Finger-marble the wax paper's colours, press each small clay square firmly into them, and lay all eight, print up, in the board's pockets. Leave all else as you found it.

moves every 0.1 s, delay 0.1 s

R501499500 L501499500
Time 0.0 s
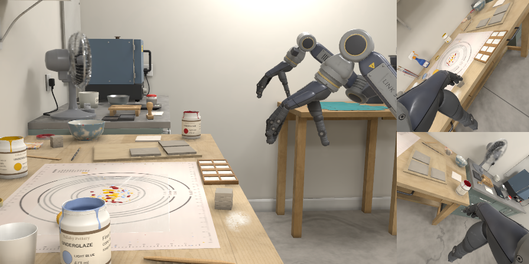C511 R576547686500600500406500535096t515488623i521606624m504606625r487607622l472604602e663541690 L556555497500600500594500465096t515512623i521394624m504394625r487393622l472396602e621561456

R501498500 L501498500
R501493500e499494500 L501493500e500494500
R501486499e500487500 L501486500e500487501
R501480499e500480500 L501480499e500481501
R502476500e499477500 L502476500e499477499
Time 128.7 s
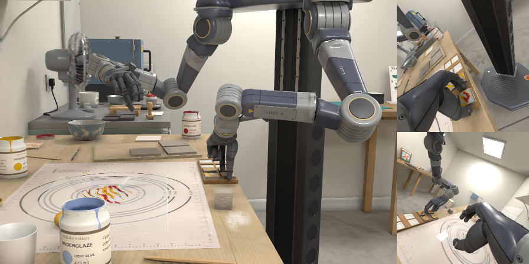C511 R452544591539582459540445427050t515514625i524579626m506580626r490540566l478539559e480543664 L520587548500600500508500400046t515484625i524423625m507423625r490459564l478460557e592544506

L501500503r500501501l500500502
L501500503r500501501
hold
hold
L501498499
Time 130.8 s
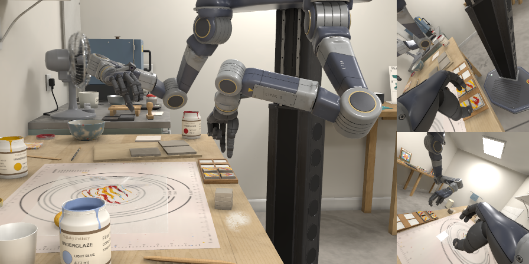C511 R452544592539582459540445427050t515514625i524579626m506580626r490540566l478539559e480543664 L520568548499600507507507401046t515484625i524423625m507422625r490460566l478460559e590540501

L502478499506500500500
L501485499504500500500
L501493500
L501498500
hold
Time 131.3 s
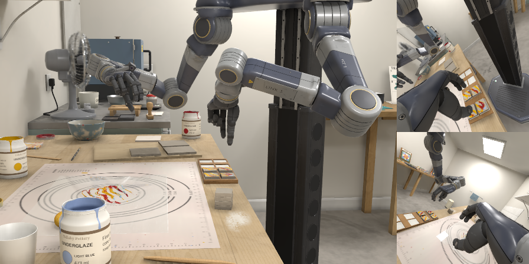C511 R452544591539582459540445427050t515514625i524579626m506580626r490540566l478539559e480543664 L520562548500599512507512401046t515484625i524423625m507422625r490460566l478460559e589539500

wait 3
B499501497
B496502489
R502499501 B492504477
B487506465
L503499502 B483509455
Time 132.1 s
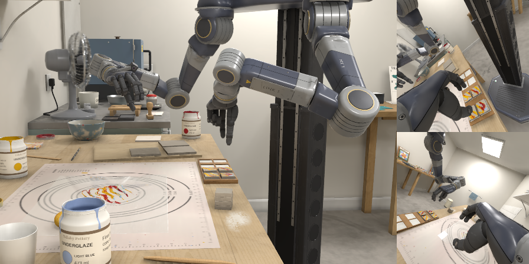C511 R453544597538582457536445425050t515514625i524579626m506580626r490540566l478539559e487543671 L520563551500599512503512401046t515484625i524423625m507422625r490460566l478460559e586539500

B480511446
B477512437
B475513431
B473515426
B473516424
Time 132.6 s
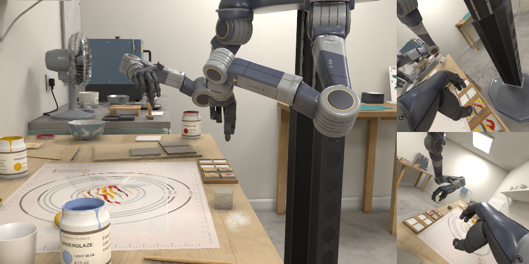C511 R468544626527582450519445419050t515514625i524579626m506580626r490540566l478539559e519543690 L523562566503599511480512403046t515484625i524423625m507422625r490460566l478460559e574539501

B472515423
B473515425
B474514428
B476513433
B478512439
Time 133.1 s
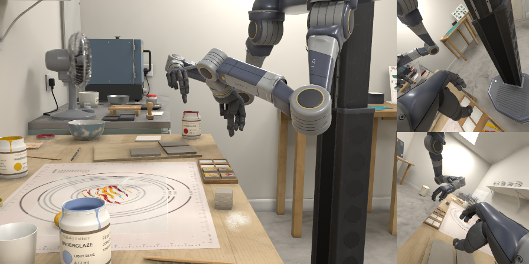C511 R495544655511582444495444417050t515514625i524579626m506580626r490540566l478539559e561543702 L530562582506599510453511412046t515484625i524423625m507422625r490460566l478460559e561539505

B481510448
B485508458
B489506469
B493504480
hold
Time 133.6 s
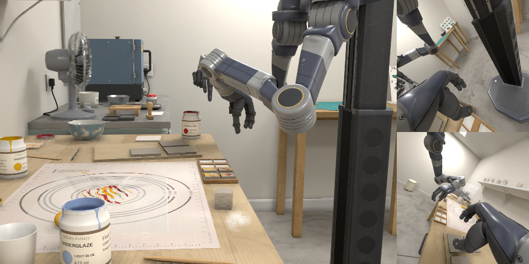C511 R514544668502582443481445419050t515514625i524579626m506580626r490540566l478539559e583543704 L536562590507599509439511421046t515484625i524423625m507422625r490460566l478460559e555539509

hold
hold
hold
hold
hold
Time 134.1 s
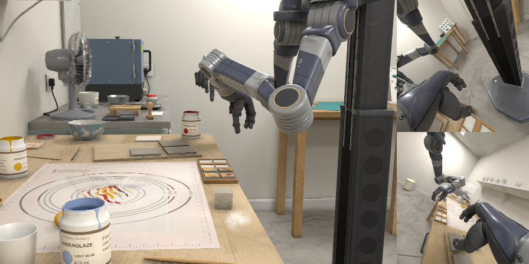C511 R513544669502582443481445419050t515514625i524579626m506580626r490540566l478539559e583543704 L536562590507599509439512421046t515484625i524423625m507422625r490460566l478460559e555539509

hold
hold
hold
L497500495500497500500t500502500i500498500m500498500
L493500490500493500500
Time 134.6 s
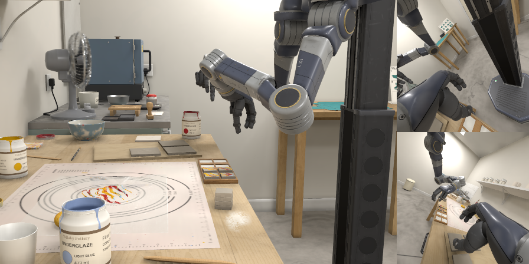C511 R514544669502582443481445419050t515514625i524579626m506580626r490540566l478539559e583543704 L536562590507599509439512421046t515484625i524423625m507422625r490460566l478460559e555539508

L487500484500489500500i500498500
L483501480500485500500
L480501477499483501500
L478501476499482501500
L478501476499482500500
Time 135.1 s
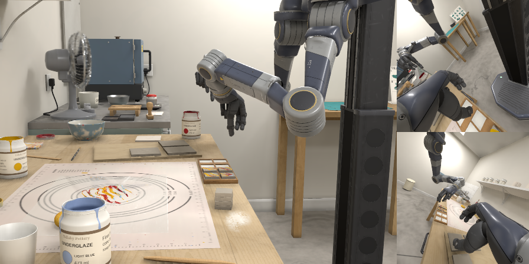C511 R514544669502582443481445419050t515514625i524579626m506580626r490540566l478539559e583543704 L526563581504599510461511408050t515486625i524421625m507420625r490460566l478460559e564540504

L478502476499482500500
L479501476499482501500e514499494
L480501475500481501500e513499494
L481501475500482500500e513501496
L484501474499482500500e513502498
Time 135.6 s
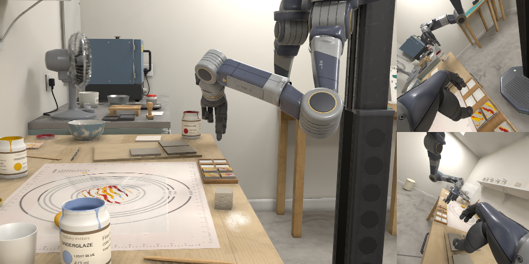C511 R514544669502582443481445419050t515514625i524579626m506580626r490540566l478539559e583543704 L514564568501599510495510401050t515486625i524421625m507420625r490460566l478460559e572541501

L487501474499482500500
L490502473499482500500
L493502472499482500500
L496501471499482500500
L500501469499482499500
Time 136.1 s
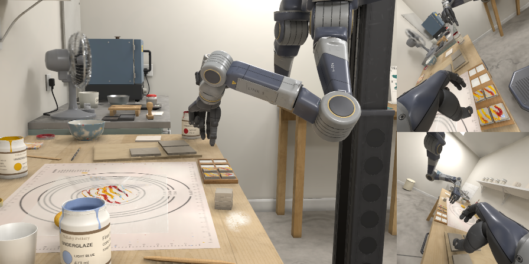C511 R514544669502582443481445419050t515514625i524579626m506580626r490540566l478539559e583543704 L507565551498600508532509406050t515486625i524421625m507420625r490460566l478460559e582543502

L503501469499482499500e523503503
L504501468498482499500e523503503
L505502468498482499500e522504506
L506502468499482499500e520505507
L506501468499482499500e519504507
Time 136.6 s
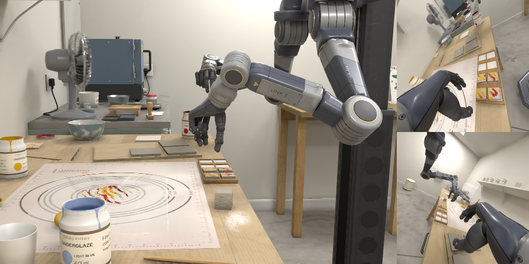C511 R514544668502582443481445419050t515514625i524579626m506580626r490540566l478539559e583543704 L508566535498600506560506420050t515486625i524421625m507420625r490460566l478460559e594546505

L506501468499482499500e516503508
L506502468499482499500e515503508
L506502467498482499500
L506501467498482499500
L506501468499482499500e504508514
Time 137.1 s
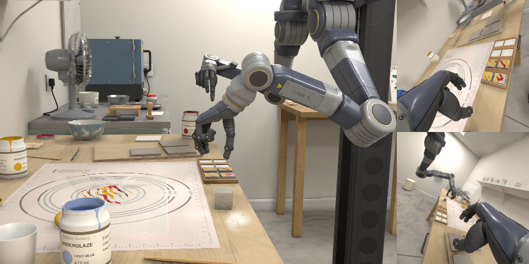C511 R514544668502582443481445419050t515514625i524579626m506580626r490540566l478539559e583543704 L511567517498600503584503445050t515486625i524421625m507420625r490460566l478460559e602547509

L506502468499482499500e497513521
L506502468499482499500e492514522
L505503469498482499500e490512520
L505507472498484499500e491511519
L505511477499487499500e492509518
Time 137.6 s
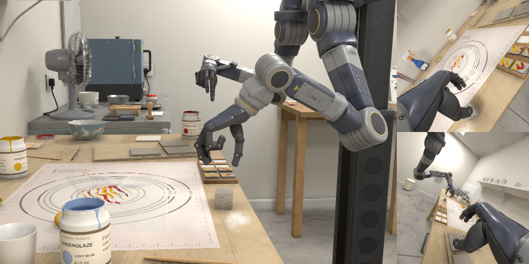C511 R514544668502582443481445419050t515514625i524579626m506580626r490540566l478539559e583543704 L513569500499600501597501476050t515486625i524421625m507420625r490460566l478460559e599554520

L503514485499492499500e492508517
L501513493499496500500e492507516
L501508498e494505512
Le495503506
L501500500500500500500
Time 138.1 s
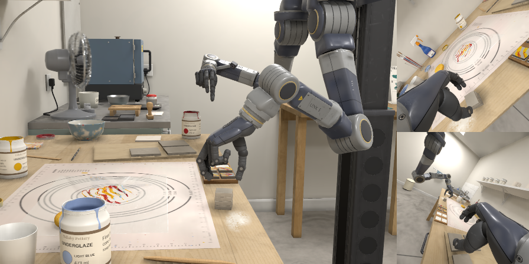C511 R514544668502582443481445419050t515514625i524579626m506580626r490540566l478539559e583543704 L514574494500600500599500487050t515486625i524421625m507420625r490460566l478460559e595557528

Le496501503
hold
hold
hold
L501507499500501500500e497502504
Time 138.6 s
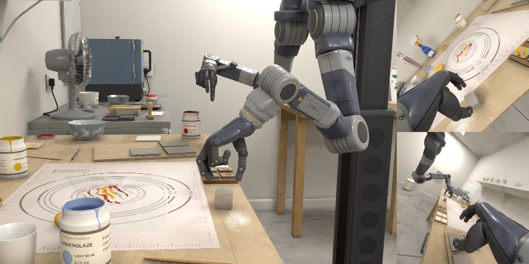C511 R514544668502582443481445419050t515514625i524579626m506580626r490540566l478539559e583543704 L514574494500600500599500487050t515486625i524421625m507420625r490460566l478460559e594558528

L500514498500503500500e494503508
L500516499e494503509
L501513499500501500500e496502508
L501510499e497502507
L501508499t500495500i500504500m500504500e497501506
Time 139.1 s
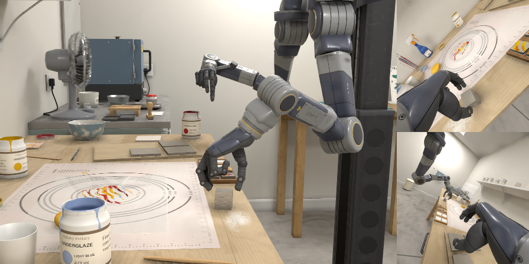C511 R514544668502582443481445419050t515514625i524579626m506580626r490540566l478539559e583543704 L514581494500600500599500484050t515486625i524421625m507420625r490460566l478460559e592559533

L501506500t500488500i500512500m500512500
L501503500t500495499i500502500m500502500
Lt500498500i500502500m500502500
Lt500497499i500502499m500502499
Lt500491499i499507499m499506499r500500498l501500499
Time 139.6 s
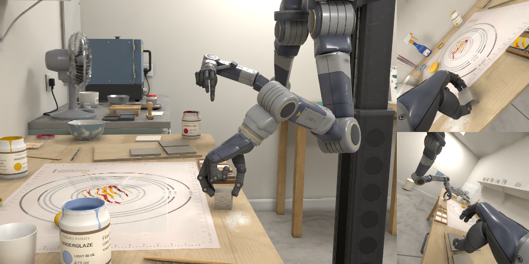C511 R514544669502582443481445419050t515514625i524579626m506580626r490540566l478539559e583543704 L514583494500600500599500484038t515479624i524426625m507426625r490460566l478460559e592559534

Lt501486497i499508499m499508498r500500497l501500497
Lt501485497i499508499
L501498500m500507498r500500497l501500497
L501490500r500500497
L501482500l500500498
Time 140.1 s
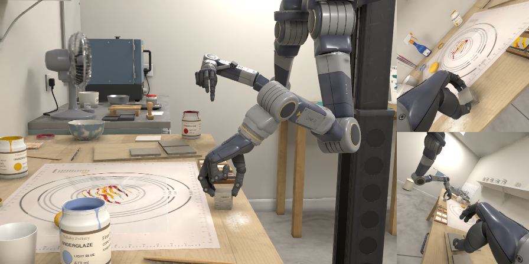C511 R514544668502582443481445419050t515514625i524579626m506580626r490540566l478539559e583543704 L514582494500600500599500484033t515477624i523429625m506429625r490460562l479460556e592559534

L501479500r500500497l500500498
L501482500
L501489500r500499497l500499498
L501496500
hold
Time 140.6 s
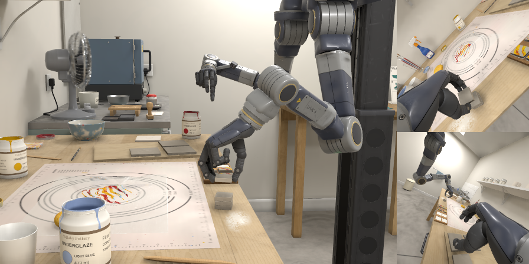C511 R514544668502582443481445419050t515514625i524579626m506580626r490540566l478539559e583543704 L514575494500600500599500484033t515477624i523429625m506429625r490460558l479460553e591558530

Lr499499498l500499498
L500500500
L492500501500499500500
L482499502500498500500r500498499
L469499505500496500500
L458500507500494500500
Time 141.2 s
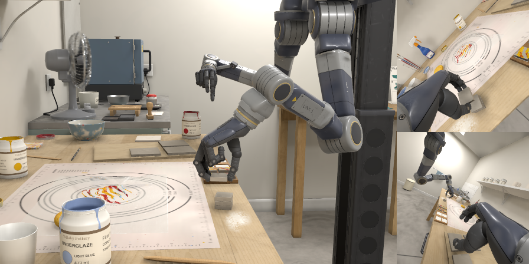C511 R514544668502582443481445419050t515514625i524579626m506580626r490540566l478539559e583543704 L508574494500600500599500487033t515477624i523429625m506429625r490458556l478458551e589557526

L452500509500492500500
L450499512500492501500
L451499515500492501500e475489482
L451499517499492501500e472488484
L452499519499492501500e468488488
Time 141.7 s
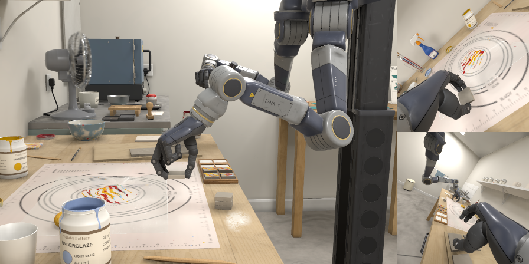C511 R514544668502582443481445419050t515514625i524579626m506580626r490540566l478539559e583543704 L479575502501600500600499502033t515477624i523429625m506429625r490457556l478458551e575551515

L453500521500492501500e465487493
L454499523500492501500e464486497
L455499526500492501500e462485501
L456502527500492501500e462484505
L458506526500493501500
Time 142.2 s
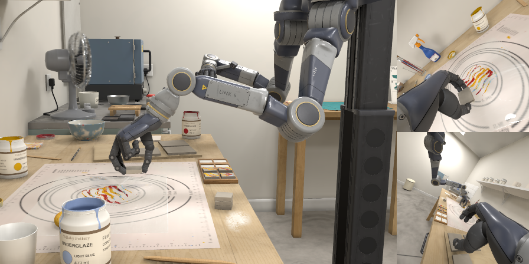C511 R514544668502582443481445419050t515514625i524579626m506580626r490540566l478539559e583543704 L456575514501600500599499515033t515477624i523429625m506429625r490457556l478458551e555543514

L466517521500494501500
L477528515499496501500
L489529507
L497523502500499501500
L501515500
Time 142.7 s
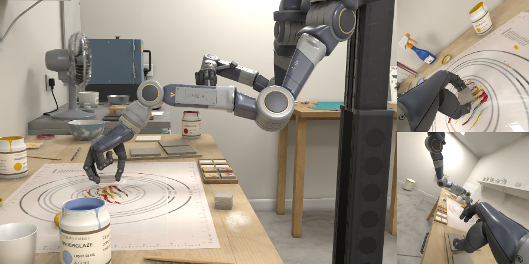C511 R514544669502582443481445419050t515514625i524579626m506580626r490540566l478539559e583543704 L442586522500600500597500522033t515477624i523429625m506429625r490457556l478458551e546540520

L502508499t501489498i500505499m500505499
L502504499t500496500i500502500m500502500
L501502499t500501500i500499500m500499500
L501501500t500502500i500498500m500498500
L502500500t500503500i500496500m500497500
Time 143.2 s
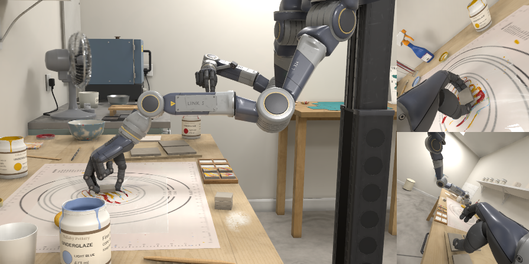C511 R514544669502582443481445419050t515514625i524579626m506580626r490540566l478539559e583543704 L442590522500600500597500523036t515479625i524428625m506427625r490457556l478458551e546541521

L502497500t500504500i500496500m500496500
L503493500t500506500i500495500m500495500r500502504l500500503
L505490501t500504500m500497500l500501503
L509490501r500502507l501502506
L514494503t501500500l500501504
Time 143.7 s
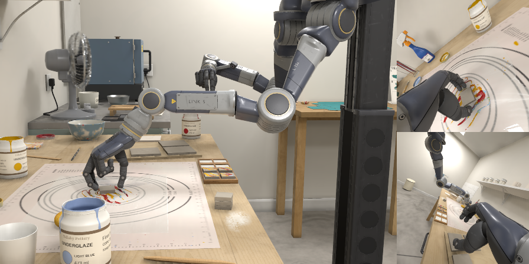C511 R514544669502582443481445419050t515514625i524579626m506580626r490540566l478539559e583543704 L444587523500600500597500523047t514485625i524422625m506422625r490459560l478460554e548542520

L516498504r500500504l500500503
L514502503r500500502l500500502
L509504502r500500502
L505507500r500500502
L503507500l501500501
